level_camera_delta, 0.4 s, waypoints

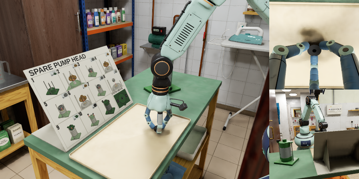R 94 474 685, 1 100 0, -88 0 -48, 25, tips 0 -20 146, 18 10 146, -18 11 146. Base. Camera 1296, 0 42 91, 100 -1 0

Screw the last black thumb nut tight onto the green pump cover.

R500484501500500500487t500507497i491495496m509495496 B500500500
